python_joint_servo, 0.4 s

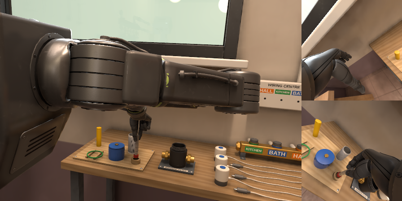R joints 79 58 -93 128 40 -77 83, 475 -187 97, 0 0 -100, 100 -10 0, 5, tips 13 30 105, 20 45 105, 5 49 106, -8 35 50, -18 33 46. L joints 121 46 -112 111 75 -67 69, 544 164 258, 0 0 -100, -100 0 0, 81, tips 13 10 103, 18 -89 104, 3 -90 105, -11 -90 102, -24 -88 86. Torso joints 637. Base. Camera -262 -338 387, 97 14 -20, 15 -99 5
right.servo_j([1.380, 1.007, -1.627, 2.236, 0.707, -1.346, 1.451])
right.gripper.move(0.005)
right.move_thumb(0.013, 0.030, 0.105)
right.move_index(0.020, 0.045, 0.105)
right.move_middle(0.005, 0.049, 0.106)
right.move_ring(-0.008, 0.035, 0.050)
right.move_little(-0.018, 0.033, 0.046)
left.servo_j([2.104, 0.810, -1.951, 1.941, 1.315, -1.175, 1.199])
left.gripper.move(0.081)
left.move_thumb(0.013, 0.010, 0.103)
left.move_index(0.018, -0.089, 0.104)
left.move_middle(0.003, -0.090, 0.105)
left.move_ring(-0.011, -0.090, 0.102)
left.move_little(-0.024, -0.088, 0.086)
torso.move(0.637)
base.move(0.000, 0.000, 0.000)

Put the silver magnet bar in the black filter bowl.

right.servo_j([1.766, 1.147, -1.772, 2.235, 1.000, -1.281, 1.289])
right.gripper.move(0.000)
right.move_thumb(0.012, 0.038, 0.102)
right.move_index(0.020, 0.043, 0.104)
right.move_middle(0.004, 0.043, 0.103)
right.move_little(-0.018, 0.034, 0.045)
left.servo_j([2.103, 0.810, -1.945, 1.941, 1.317, -1.180, 1.197])
torso.move(0.636)
